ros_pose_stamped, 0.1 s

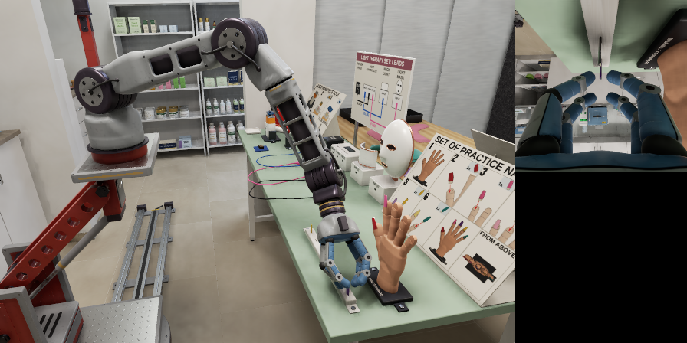R 725 -493 58, -1 -73 -68, 100 -2 0, 15, tips 18 -15 146, 18 16 146, -18 16 147, -18 -16 147. Base. Camera 427 -1014 577, 17 90 -40, 98 -20 -3
pose: {position: {x: 0.7250, y: -0.4932, z: 0.0581}, orientation: {x: 0.654, y: 0.643, z: -0.284, w: 0.280}}
gripper: {position: 0.0154}
thumb: {thumb_x: 0.0184, thumb_y: -0.0154, thumb_z: 0.1462}
index: {index_x: 0.0184, index_y: 0.0160, index_z: 0.1464}
middle: {middle_x: -0.0184, middle_y: 0.0156, middle_z: 0.1466}
ring: {ring_x: -0.0184, ring_y: -0.0157, ring_z: 0.1466}
base: {forward: 0.0000, left: 0.0000, turn_left: 0.000}

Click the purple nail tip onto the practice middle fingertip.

pose: {position: {x: 0.7249, y: -0.4930, z: 0.0580}, orientation: {x: 0.653, y: 0.643, z: -0.284, w: 0.280}}
gripper: {position: 0.0104}
thumb: {thumb_x: 0.0184, thumb_y: -0.0124, thumb_z: 0.1462}
index: {index_x: 0.0184, index_y: 0.0125, index_z: 0.1464}
middle: {middle_x: -0.0184, middle_y: 0.0111, middle_z: 0.1466}
ring: {ring_x: -0.0184, ring_y: -0.0112, ring_z: 0.1467}
